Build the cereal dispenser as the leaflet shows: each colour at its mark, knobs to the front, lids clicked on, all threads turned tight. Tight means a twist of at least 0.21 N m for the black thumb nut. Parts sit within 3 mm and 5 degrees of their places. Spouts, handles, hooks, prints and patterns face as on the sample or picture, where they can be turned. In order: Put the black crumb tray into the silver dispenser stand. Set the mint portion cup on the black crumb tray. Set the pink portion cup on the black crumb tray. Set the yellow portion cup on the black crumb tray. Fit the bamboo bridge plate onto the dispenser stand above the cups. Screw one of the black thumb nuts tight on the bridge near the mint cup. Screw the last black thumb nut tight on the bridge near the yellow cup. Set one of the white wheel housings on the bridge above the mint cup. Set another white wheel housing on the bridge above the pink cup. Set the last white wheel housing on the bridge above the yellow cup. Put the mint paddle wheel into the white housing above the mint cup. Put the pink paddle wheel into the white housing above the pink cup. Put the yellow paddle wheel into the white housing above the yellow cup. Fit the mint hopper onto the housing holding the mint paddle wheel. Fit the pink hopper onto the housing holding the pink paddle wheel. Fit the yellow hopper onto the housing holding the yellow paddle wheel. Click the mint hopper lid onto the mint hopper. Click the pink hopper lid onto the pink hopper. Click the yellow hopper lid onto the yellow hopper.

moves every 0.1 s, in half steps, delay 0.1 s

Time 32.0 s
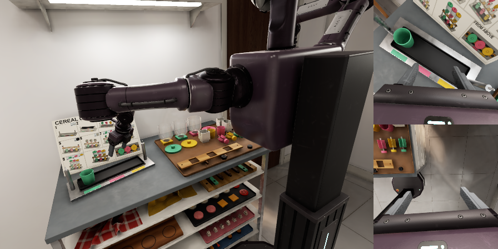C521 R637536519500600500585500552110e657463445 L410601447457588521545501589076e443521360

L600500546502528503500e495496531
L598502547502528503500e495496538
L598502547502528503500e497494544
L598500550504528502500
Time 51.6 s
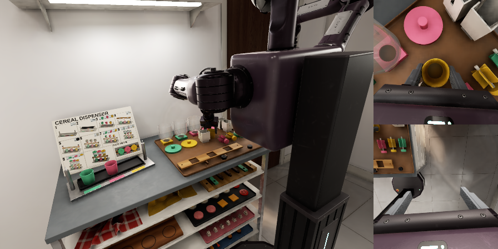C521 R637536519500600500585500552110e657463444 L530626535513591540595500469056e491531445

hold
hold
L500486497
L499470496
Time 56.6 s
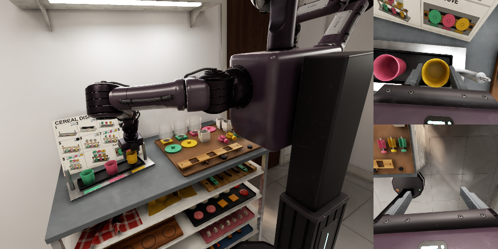C521 R637536519500600500585500552110e657463445 L415619464474590534580500560056e441524372

hold
L503498498
hold
hold
L500500500
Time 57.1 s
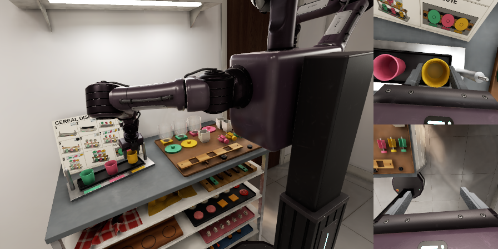C521 R637536519500600500585500552110e657463445 L416619464474590534580500560056e441524372

L500502500
L500504500
L502508499
L502510499
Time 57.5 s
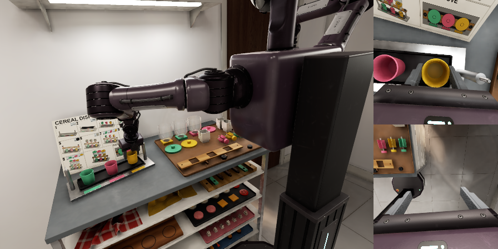C521 R637536519500600500585500552110e657463445 L416620464474590534580500560056e441524373

L502510499
L502508499
L502508499
L502508499
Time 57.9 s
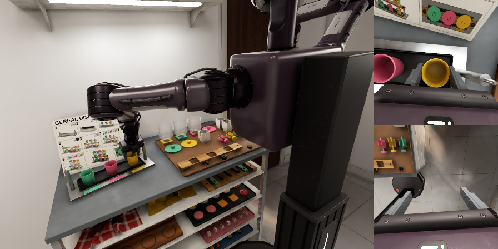C521 R637536519500600500585500552110e657463445 L416622464474590534580500560056e441525374

L500506497
L500498497
hold
hold
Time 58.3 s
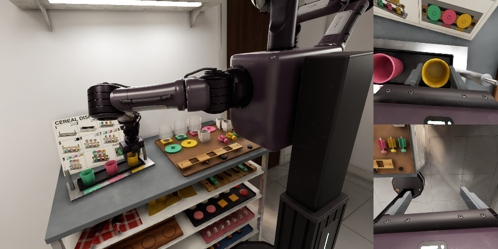C521 R637536519500600500585500552110e657463445 L416623464474590534580500560056e441525374

hold
L502498499
hold
L502498499500500500514
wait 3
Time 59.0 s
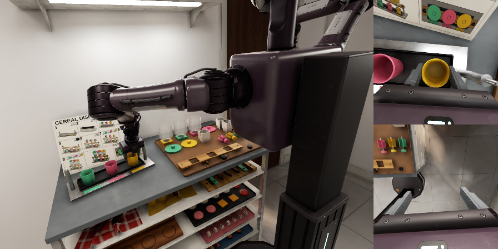C521 R637536519500600500585500552110e657463445 L416623464474590534580500560056e441525374

hold
hold
L500494497
L500484497
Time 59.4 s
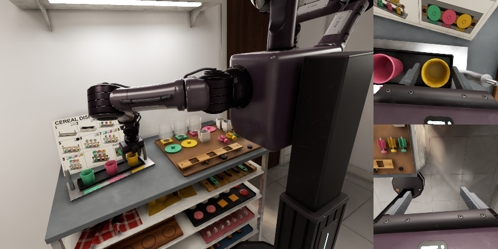C521 R637536519500600500585500552110e657463445 L416623464474591534580500560070e441525374

L502468499
L503442498500496500500
L505420496499490498506
L508406494495484496500
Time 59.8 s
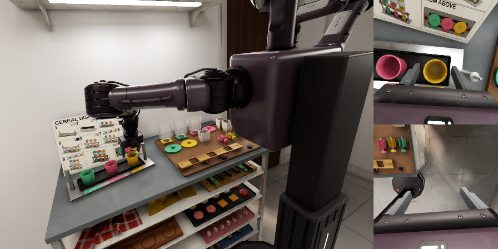C521 R637536519500600500585500552110e657463445 L416613464474590533578500562070e441523372

L520404490494478495500
L538408487494474495500
L556422482493472493500e502470516
L578448475491468491500e502468523
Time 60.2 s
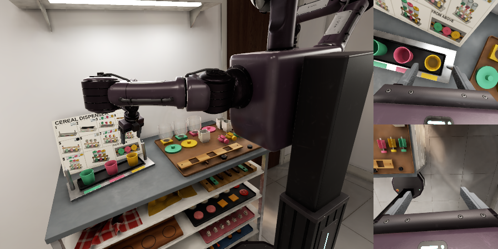C521 R637536519500600500585500552110e657463445 L422593462472593525567500574076e441519371

L593474472493466490500e504464529
L596502472493466490500e506460535
L596520472493466490500e509458543
L594530476495466489500e511462549
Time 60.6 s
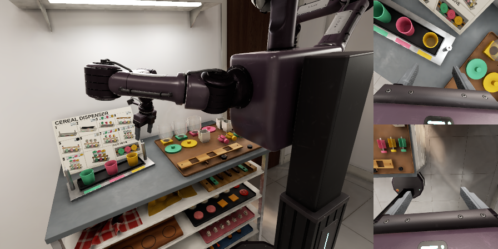C521 R637536519500600500585500552110e657463445 L441589456474595514546499589076e442511376

L592532480496466491500e510478555
L591532486496466491500e509488557
L592532490496466488500e515484561
L591532496499466488500e518490566
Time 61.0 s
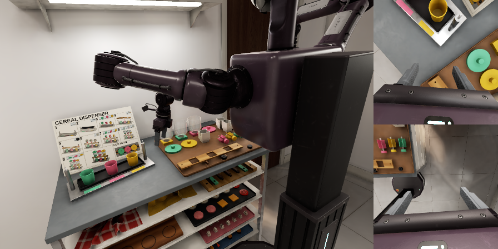C521 R637536519500600500585500552110e657463445 L461597453478597505522500598076e444505387

L590532502499466488500e517502564
L592532508499466488500
L592532515501466487500
L592534522502466489500
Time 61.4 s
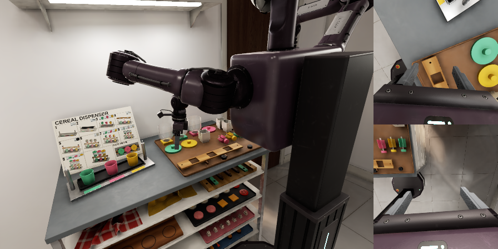C521 R637536519500600500585500552110e657464445 L481604454486599499496500600076e448505401

L592534528502466489500
L592532532503468490500e536526570
L592534535503470490500e538528566
L590536536503472490500e545536566
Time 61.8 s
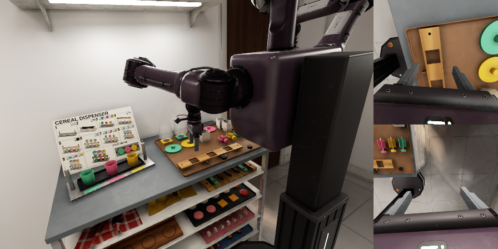C521 R637536519500600500585500552110e657463445 L502611461494600498472500596076e455511416

L585540535504476492500e545536559
L574544530505482494500
L558544522504486495500
L533534511
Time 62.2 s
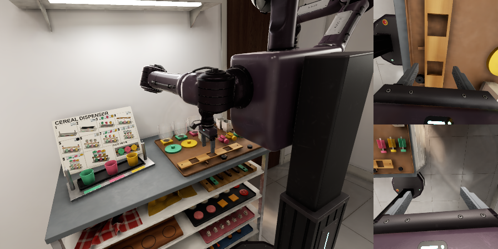C521 R637536519500600500585500552110e657464445 L520621469499600500456500590076e465519429

L514524502
hold
hold
hold
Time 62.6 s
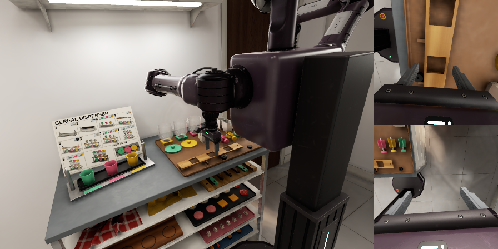C521 R637536519500600500585500552110e657463445 L523626470500600500454500589076e468523433

L499500498
L499504498
L499514498
L499522498
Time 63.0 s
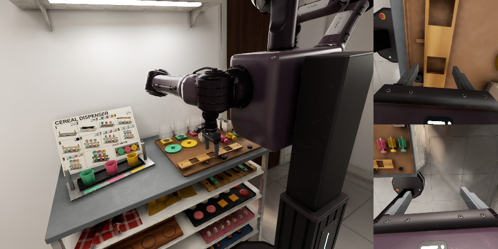C521 R637536519500600500585500552110e657463445 L523626470500600500454500589076e468523432

L500526497
L500524497
L498514497
hold
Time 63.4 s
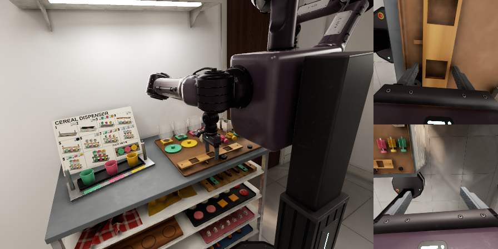C521 R637536519500600500585500552110e657464445 L523632470500600500454500589076e469527433

L500498497
L500498497500500500471
hold
hold
hold
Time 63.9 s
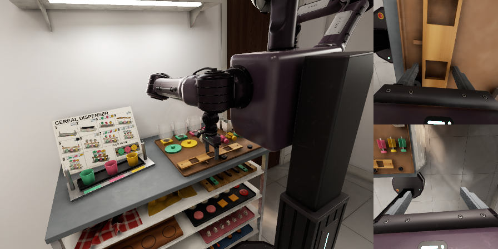C521 R637536519500600500585500552110e657464445 L523632470500600500454500589076e469527433

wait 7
L498500497
hold
hold
L499486496
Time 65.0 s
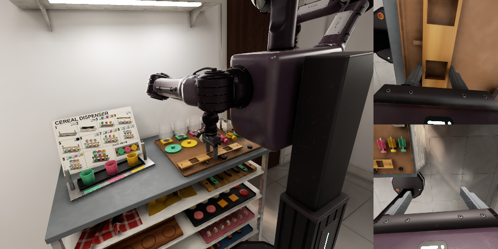C521 R637536519500600500585500552110e657463445 L523632470500600500454500589057e469527433

L495470496
L479454495
L459442491500498500500e470460472
L432444485e454460454
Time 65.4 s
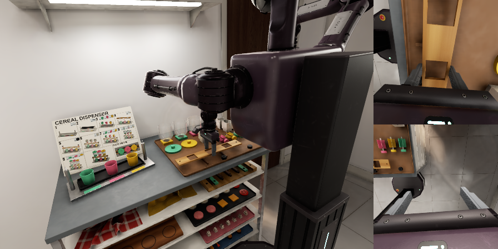C521 R637536519500600500585500552110e657464445 L520625469500600500454500589057e467524431

L412454480500496500500e445466438
L400464478e449472433
L398470478500496500500e455474431
L398472478500496500500
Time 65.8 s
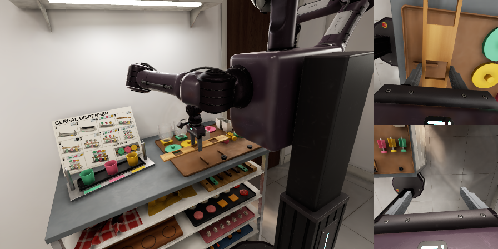C521 R637536519500600500585500552110e657463445 L500615466500600500452500588057e456516418

L398472478500496500500
L398472478500496500500
L395474477500494503500
L398474478500494503500
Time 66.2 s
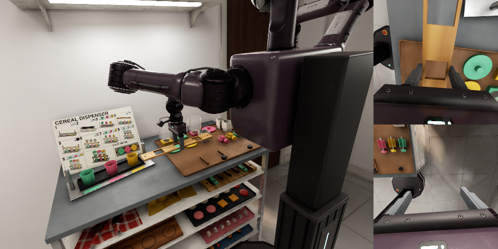C521 R637536519500600500585500552110e657463445 L478609461501600500449500586057e447512402

L398472478500496500500e488488449
L396472479500496500500
L396472479500494500500
L398474478500494500500
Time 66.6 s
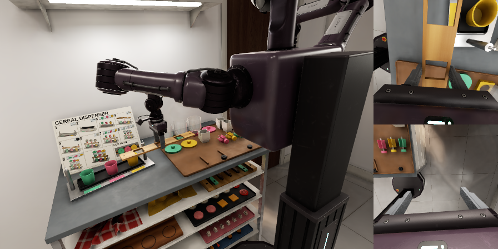C521 R637536519500600500585500552110e657463445 L455604457501600500446500584057e444510389

L399474480501496502500
L398474478500496503500
L399472480500494503500e502488496
L399474480e504486505
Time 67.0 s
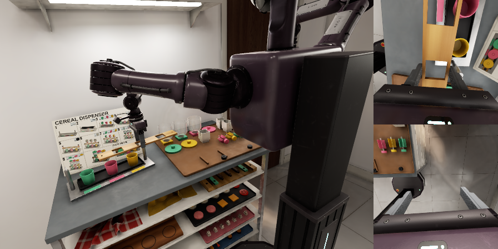C521 R637536519500600500585500552110e657463445 L432598453500600500443500582057e443510382

L398476478500496500500
L398484478500496500500
L399494480
L409510480500498503500
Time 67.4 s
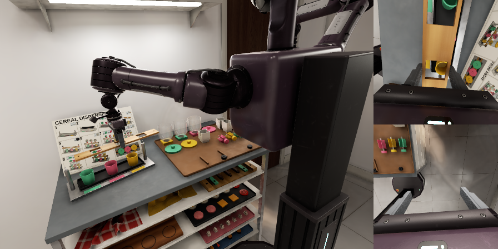C521 R637536519500600500585500552110e657463445 L409594448501600500441500581057e443509384

L425524485500496503500
L456532490
L484528495
L498514497
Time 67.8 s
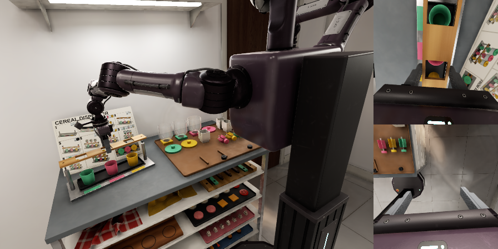C521 R636536519500600500585500552110e657463445 L395600446500600500440500580057e444512392

hold
hold
hold
hold
hold
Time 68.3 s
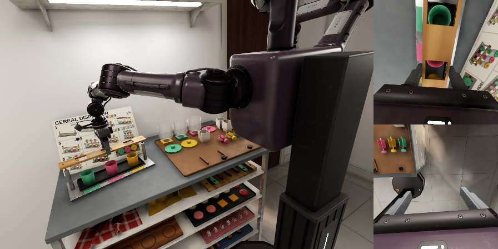C521 R637536519500600500585500552110e657463445 L395601446500600500440500580057e444513393

L504498499
hold
hold
hold
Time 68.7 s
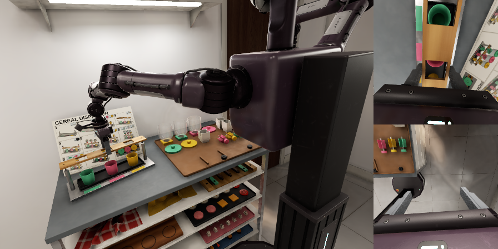C521 R637536519500600500585500552110e657463445 L395602446500600500440500580057e444513393

L503498498
L503500498
L504504499
L503508498
L503508498
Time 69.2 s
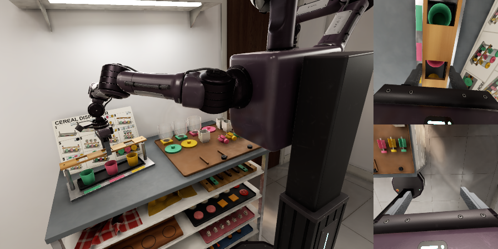C521 R637536519500600500585500552110e657463445 L395603446500600500440500580057e444514393

L503508498
L503510498
L502510499
L502508499
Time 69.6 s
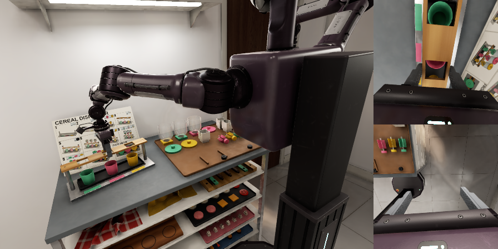C521 R637536519500600500585500552110e657463445 L395605446500600500440500580057e444515393

L503508498
L503508498
L503508498
L502506499
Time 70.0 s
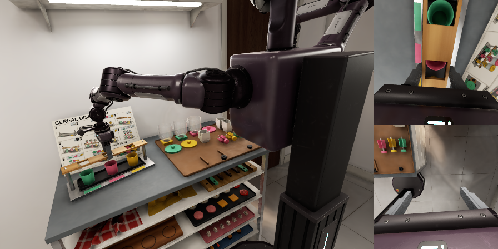C521 R637536519500600500585500552110e657463445 L395607446500600500440500580057e444516393

L503498498
hold
hold
hold
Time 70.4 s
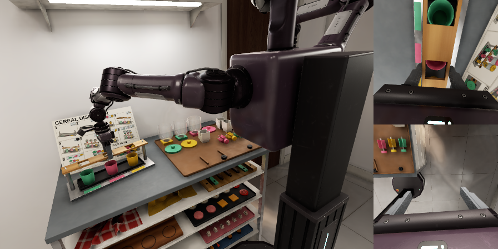C521 R637536519500600500585500552110e657463445 L395607446500600500440500580057e444516393

L500498497
hold
hold
L502496499
L500496500500500500513
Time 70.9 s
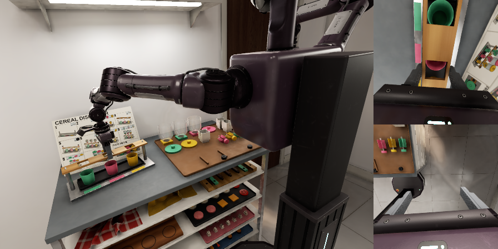C521 R637536519500600500585500552110e657463445 L395607446500600500440500580057e444516393

hold
hold
hold
hold
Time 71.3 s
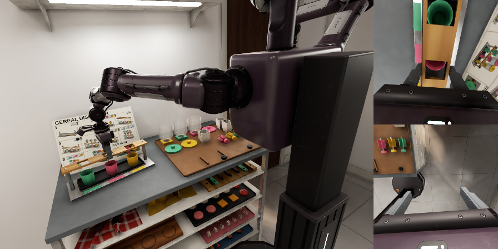C521 R637536519500600500585500552110e657463445 L395607446500600500440500580067e444516394

hold
L503496498
L503484498
L505468496500502500467
L514450499500508500500
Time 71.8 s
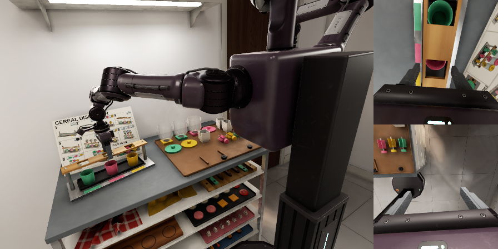C521 R637536519500600500585500552110e657463445 L395606446500600500440500580070e444516393

L533440501500516500500
L565450505500526500500
L590468509500532500500
L600488512500534500500
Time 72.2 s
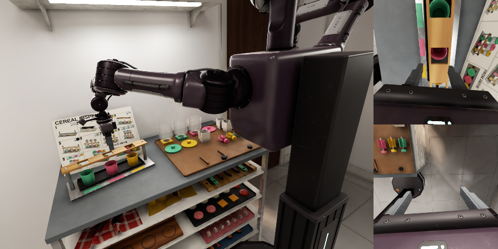C521 R637536519500600500585500552110e657463445 L402595447500600500450500587049e443510387

L600502512500536500500e500490483
L595510512499538498500e500496490
L590512512499538498500e500500500
L585516508500536500500e501498504
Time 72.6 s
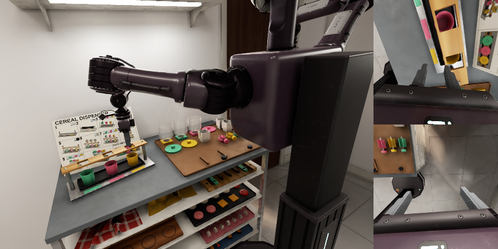C521 R637536519500600500585500552110e657463445 L424595450499600500475500597037e443508381

L583516509502536499500
L580518509500538497500
L579518507499538498500
L577516508500536500500
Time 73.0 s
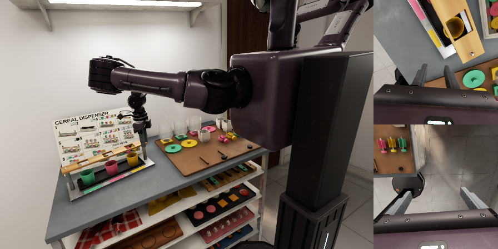C521 R637536519500600500585500552110e657463445 L442599452499600500504500600037e443508381

L576516509500536500500
L576516509500538500500
L575516508502538499500
L575516508502536499500e509492536
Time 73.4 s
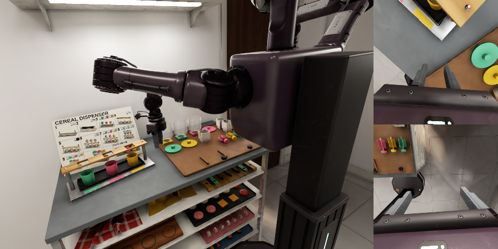C521 R637536519500600500585500552110e657463445 L459602454499600500532501595037e444508387

L575516508500536500500
L573514509500536500500
L575516508499538498500
L575516508499538498500
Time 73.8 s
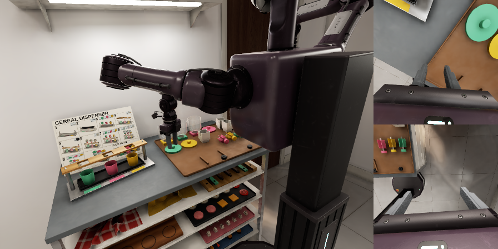C521 R637536519500600500585500552110e657464445 L475606457499600500557500582037e446507395

L577516508500536500500
L579516510502536499500
L580518509502538499500e533502563
L582518507500536500500
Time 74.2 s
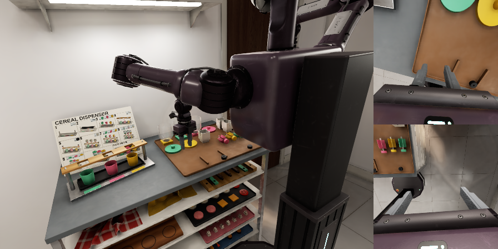C521 R637536519500600500585500552110e657463445 L492610459500600500578500563037e450508407

L585518508500536500500
L589520510502536499500
L593522512502538499500
L597524511500536500500
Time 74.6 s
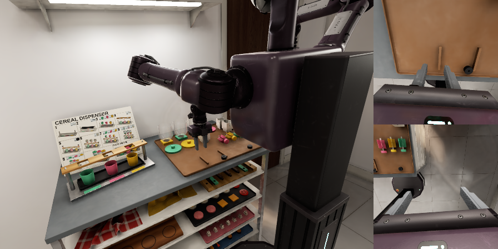C521 R637536519500600500585500552110e657464445 L511615461499600500592500538037e460510422

L597528511500534500500e572518569
L589534510500528500500e573522560
L575538508500520500500e564528547
L547534503500510497500e543526528
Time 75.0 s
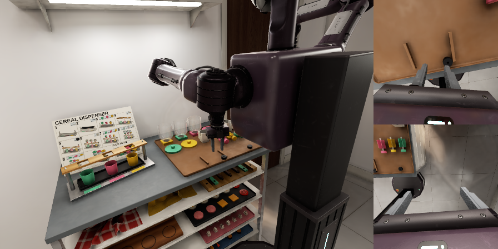C521 R637536519500600500585500552110e657463445 L532621464499600500599501514037e475514437

L520526500e522520514
L503514498502500499500e505512504
hold
hold
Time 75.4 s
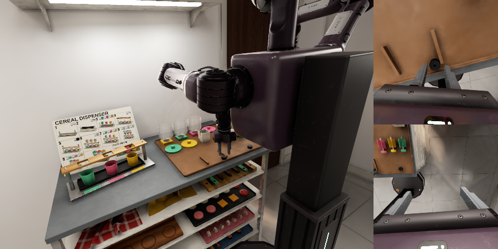C521 R637536519500600500585500552110e657464444 L539627465500600500600500509037e481518441

hold
hold
hold
L496500498
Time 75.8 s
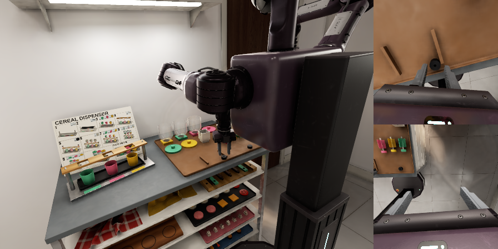C521 R637536519500600500585500552110e657464444 L539627465500600500600500509037e481518441

hold
hold
hold
L498506497
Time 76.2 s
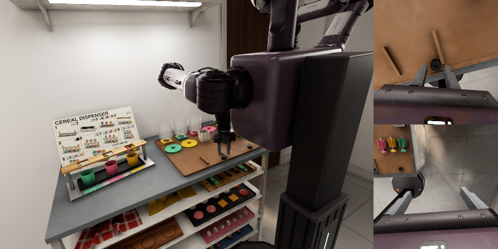C521 R637536519500600500585500552110e657464445 L539627465500600500600500509037e481518441

L498512497
L500514497
L500512497
L493508497
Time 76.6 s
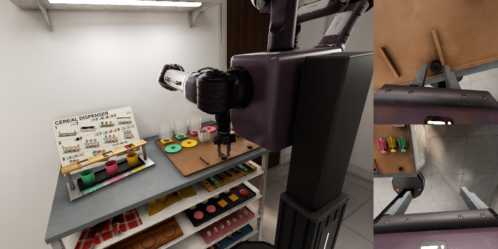C521 R637536519500600500585500552110e657464445 L539630465500600500600500509037e481520441

L488504497
L484500495
L479500495
L480500497
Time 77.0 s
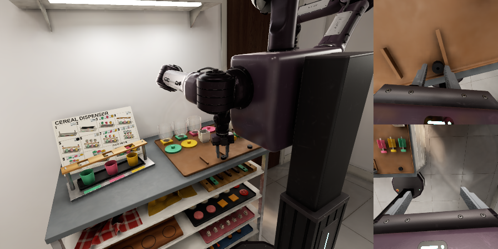C521 R637536519500600500585500552110e657464445 L536631464500600500600500509037e480520440

L482500496
L485500496
L492500499
hold
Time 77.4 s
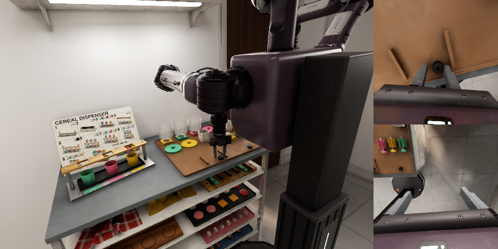C521 R637536519500600500585500552110e657464445 L533631464500600500600500509037e477520438

L500500497
hold
hold
L502502499
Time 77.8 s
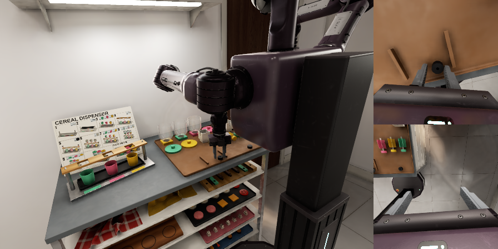C521 R637536519500600500585500552110e657464445 L533631464500600500600500509037e477520438

L502506499
L502508499
L499508498
L499504498
